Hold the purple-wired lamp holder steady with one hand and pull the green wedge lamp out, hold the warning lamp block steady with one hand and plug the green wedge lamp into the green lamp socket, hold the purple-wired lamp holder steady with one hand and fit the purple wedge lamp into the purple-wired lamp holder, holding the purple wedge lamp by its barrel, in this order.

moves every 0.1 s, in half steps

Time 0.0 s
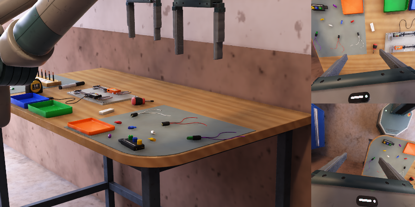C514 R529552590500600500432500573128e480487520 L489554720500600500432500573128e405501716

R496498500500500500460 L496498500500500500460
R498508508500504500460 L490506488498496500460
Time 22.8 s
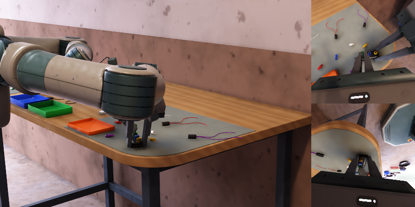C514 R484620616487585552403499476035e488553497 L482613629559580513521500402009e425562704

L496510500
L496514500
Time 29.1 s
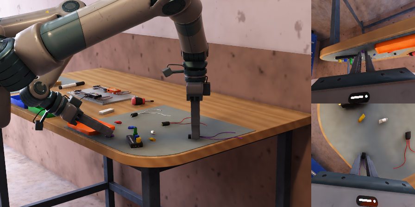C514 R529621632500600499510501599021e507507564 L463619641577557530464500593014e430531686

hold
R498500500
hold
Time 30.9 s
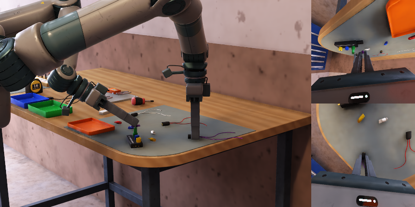C514 R529621632500600499511501599012e508507564 L487611639581558506485512598009e422523702

L632500480476544496500
L630506476478542496500e483562560
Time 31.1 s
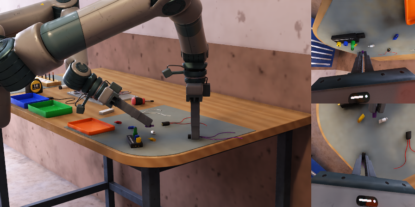C514 R529621632500600499511501599012e508507564 L497611638582557493496518598009e420525708

L624512474482534496500e495584542
L614516474486524496500e506596522
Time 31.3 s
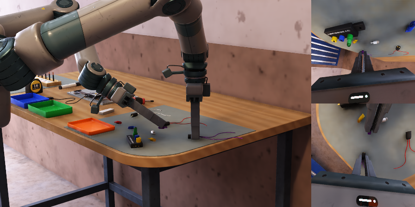C514 R529621632500600500511500599012e508507564 L505612636581556485503521598009e419530712

L590520479e512588504
L562520487494508498500
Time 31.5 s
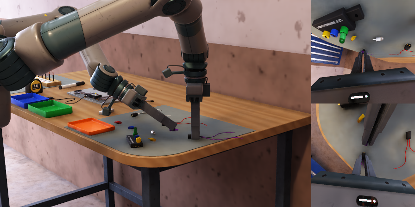C514 R529621632500600499511501599012e508507564 L515614634581555479509525597009e420537713

L534516492498504498500
hold
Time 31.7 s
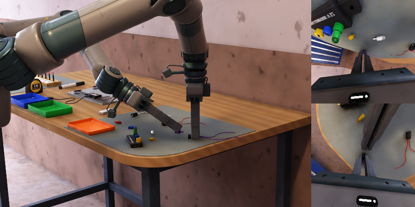C514 R529621632500600500511500599012e508507564 L518615634581555477510525596009e421541713

hold
hold
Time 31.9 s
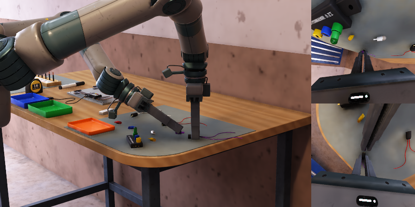C514 R529621632500600500511500599012e508507564 L518615633581554477510525596009e421542712

L498498500
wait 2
R498496500 L498502500
R498494500 L502506500
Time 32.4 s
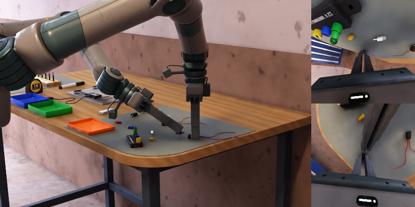C514 R529621632500600500511500599012e508507564 L518615633581555477510525596009e421542712

L504512500
L508514500e504528496
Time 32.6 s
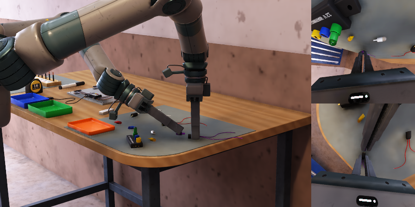C514 R529621632500600500511501599012e508507564 L519616633581555477510525596009e421543712

L508512500e502534500
L508506498e502534500
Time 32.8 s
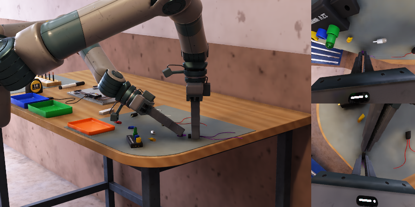C514 R529621632500600500511500599012e507507564 L520618633581555477510525596009e421545712

Re504508500 L504500500500500500500e500522502
Le498514504
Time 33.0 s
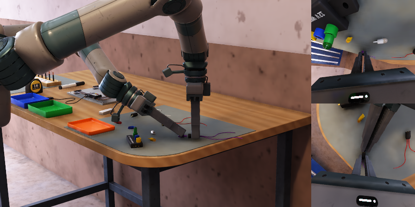C514 R529621632500600500511501599012e508506564 L520618633581555477510525596009e421547712

hold
hold
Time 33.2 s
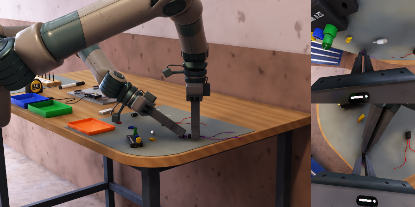C514 R529621632500600499511501599012e508507563 L521618633580555477510525596009e421548713

hold
hold
L500498500
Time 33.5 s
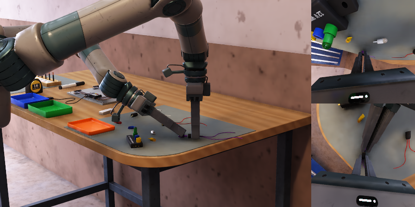C514 R529621632500600499511501599012e508507563 L521618633581555477510525596009e421548713

L502498500
L504498500
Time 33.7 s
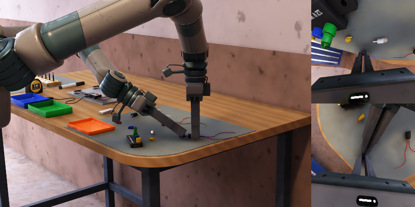C514 R529621632500600499511501599012e508507563 L521618633581555477510525596009e421548712

L504498500
R494498500 L506496500
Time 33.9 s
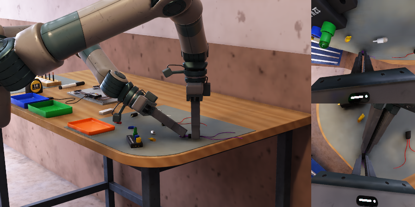C514 R529621632500600500511501599012e508507563 L521618633581555477510525596009e421548712

R492496500 L508496500
R490496500 L512494500500500500500
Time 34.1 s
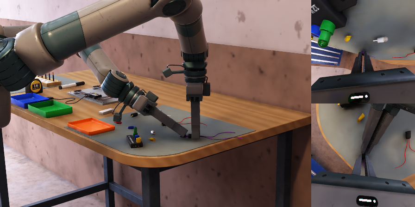C514 R530621632501600500511500599012e508507563 L522618633580555477510525596009e421547712

R488498500 L516494500500500500500
L518494500
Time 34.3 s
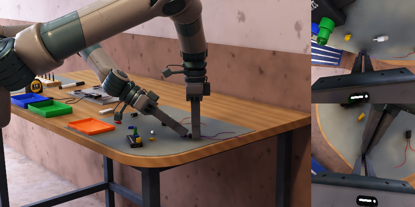C514 R530621632502600500511500599012e507507563 L522618633579556477510525596009e422546711

R484498502 L520494500
R482498502 L520494500
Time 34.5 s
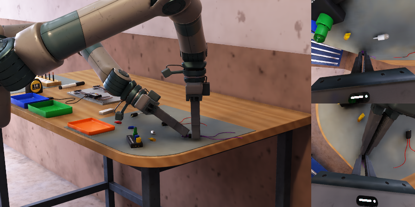C514 R529621632501600500511500599013e507507563 L523618633579556477510525596009e422545711

L516494502
R484500500
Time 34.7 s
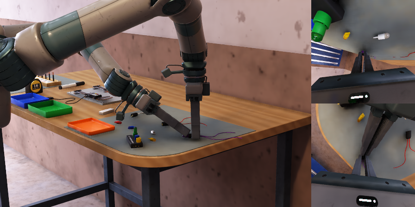C514 R530621632502600500511500599013e507507563 L524618633579556477510525596009e422546710

hold
hold
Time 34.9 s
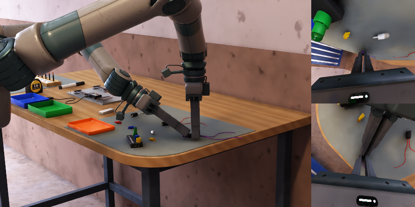C514 R529621632502600500511500599013e507507563 L524618633579557477510525596009e422545710

L512494502
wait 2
R488498500 L506496502
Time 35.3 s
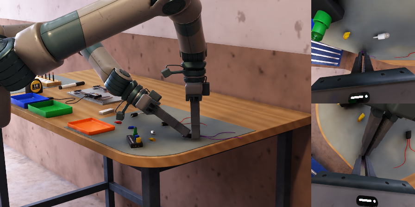C514 R530621632502600500511500599013e507507563 L524618633579557477510525596009e422545710

R492498500 L500496502
R494498500 L496498502
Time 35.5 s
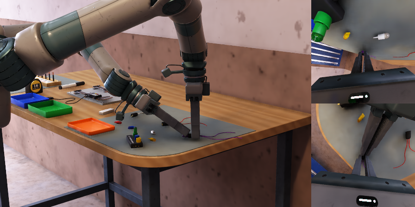C514 R529620632501600500511500599013e507507563 L524618633579556477510525596009e422546710

R498500500 L494500500
hold
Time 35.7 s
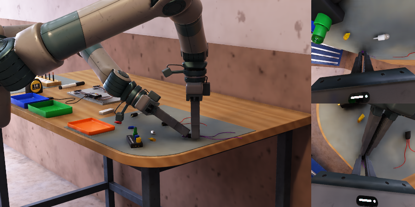C514 R529621632500600500511500599013e508507563 L523618633580555477510525596009e422547711

hold
hold
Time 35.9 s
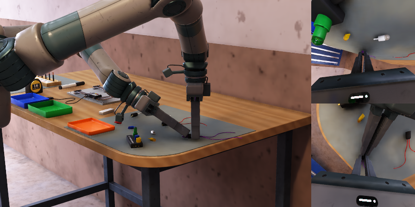C514 R529621632500600499511501599013e508508563 L523618633580555477510525596009e422547711

hold
L494496500500500500510
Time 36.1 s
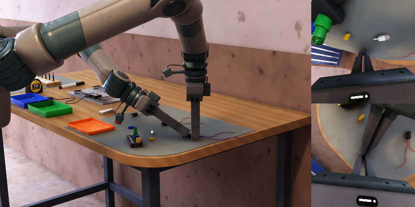C514 R529621632500600499511501599013e508508563 L523618633580555477510525596010e422547711

L496496500500500500508
L496496502
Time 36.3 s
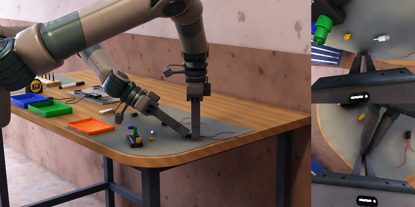C514 R530621632500600499511501599013e508508563 L523618633580555477510525596017e422547711

hold
L492492502
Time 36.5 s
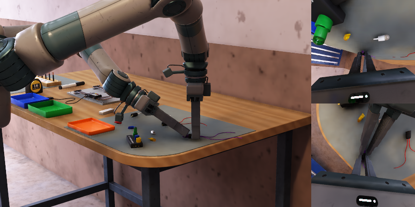C514 R530621632500600499511501599013e508508563 L523618633580555477510525596017e422547711

R496496500 L480484504
L466468508
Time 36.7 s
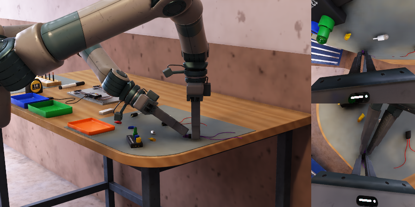C514 R530621632500600500511501599013e508508563 L522617633580555477510525596017e422547712

R494498500 L452456511
R496500500 L448452511
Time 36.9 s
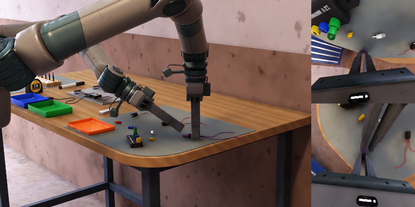C514 R529621632500600500511500599013e508507563 L518614634580555477510525596017e420544714

L454460511
L468472506
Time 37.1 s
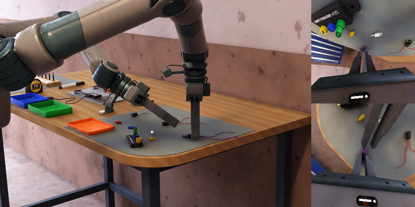C514 R529621632500600499511501599013e508508563 L515611635580555477510525596017e418542716

L482484504
hold
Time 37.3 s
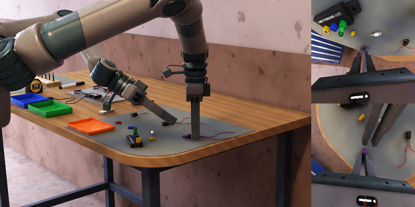C514 R529621632500600499511501599013e508508563 L514609635580555477510525596017e417540717

hold
hold
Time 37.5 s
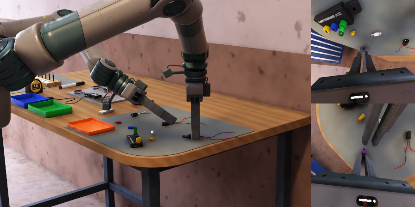C514 R529621632500600500511501599013e508508563 L513609635580555477510525596017e417540718

R496496500500500498523 L498498500500500500519
hold
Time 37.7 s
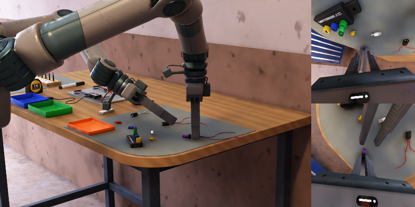C514 R529621632500600500511500599013e508508563 L513609635580555477510525596032e417540718

hold
hold
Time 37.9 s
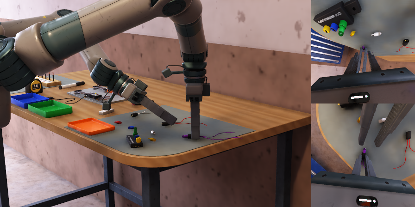C514 R529621632500600500511500599025e508507563 L514609635580555477510525596036e417540718

hold
hold
R498496500 L496494500
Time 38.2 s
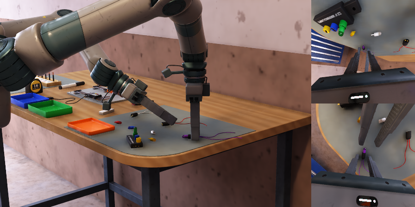C514 R529621632501600500511500599036e508507563 L514609635580555477510525596036e417540718

R498480500 L490484500
R498458500 L482468502
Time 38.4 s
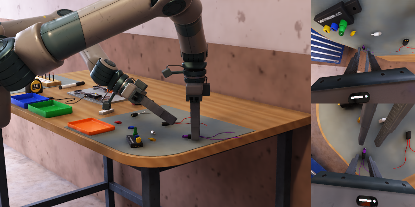C514 R529621632500600499511500599036e508507563 L513609635580555477510525596036e417540718

R498426500 L472448504e488454508
R496400500 L464430504e482434510
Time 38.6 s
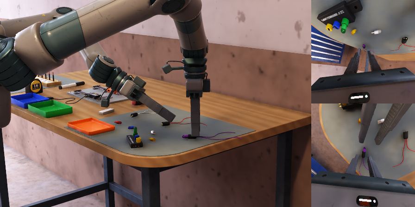C514 R529616632501600500511500599036e507505562 L512606636580555477510525596036e416537718

R496388500 L462420505
R496388500 L462420503
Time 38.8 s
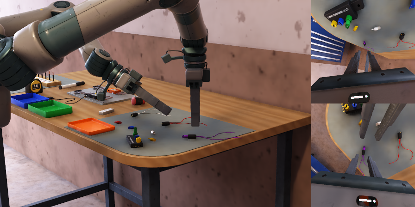C514 R529608632501600500511500599036e505501560 L509600636580555477510525596036e415531719

R496408500 L468434504
R498432498 L476452502
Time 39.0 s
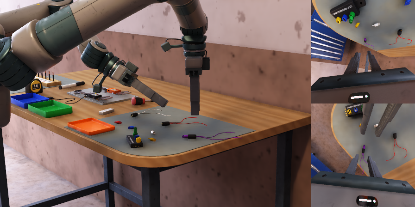C514 R529599632501600500511500599036e503498558 L506594636580555477510525596036e413526720

R498460498 L486472502
R498480500
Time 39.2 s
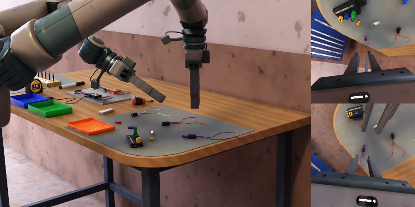C514 R529596632501600500511500599036e502497557 L505592636580555477510525596036e412523721

hold
hold
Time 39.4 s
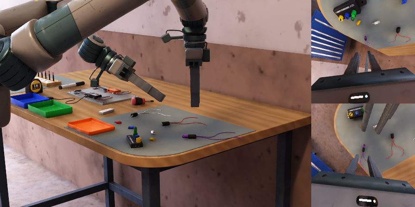C514 R529595632500600500511500599036e501496557 L505591636580555477510525596036e411523721

hold
hold
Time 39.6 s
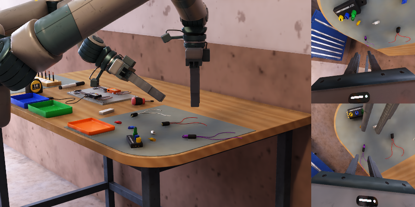C514 R529595632500600500511500599036e501496557 L505591636580555477510525596036e411523721

hold
hold
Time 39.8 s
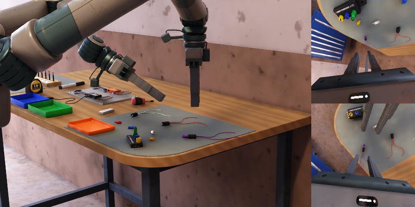C514 R529595632500600500511500599036e501496557 L505591636580555477510525596036e411523721

hold
L496498500
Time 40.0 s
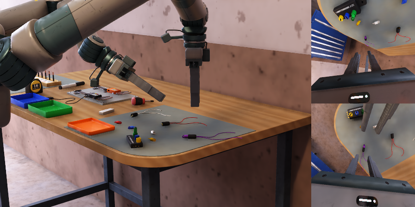C514 R529595632500600500511500599036e501496557 L505591636580555477510525596036e411523721

done
